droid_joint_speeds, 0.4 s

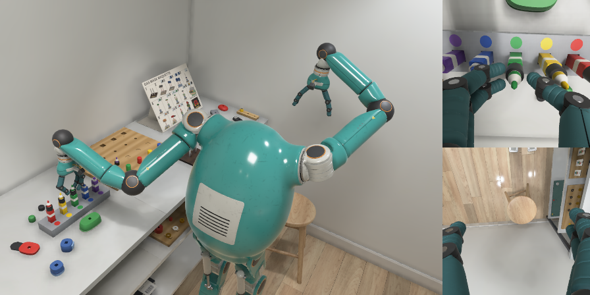R joints 115 51 -52 99 119 -115 -6, 361 -90 1233, 0 0 -100, 0 100 0, 126, tips 0 -75 146, 12 74 147, -12 74 147. L joints -46 16 105 87 -128 116 80, -338 592 901, 1 0 -100, -100 0 -1, 26, tips 0 22 146, 12 -21 147, -12 -21 146. Torso joints 475. Base. Camera -1047 -434 1896, 74 39 -55, 52 -85 9

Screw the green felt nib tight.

[0.00, 0.00, 0.00, 0.00, 0.00, 0.00, 0.00, 0.00, 0.000, 0.000, 0.000, 0.000, 0.000, 0.000, 0.000, 0.000, 0.000, 0.03, -0.03, 0.02, 0.03, -0.03, 0.00, 2.14, 0.79, 0.000, 0.000, 0.000, 0.000, 0.000, 0.000, 0.000, 0.000, 0.000, 0.000, 0.000, 0.000, 0.000]
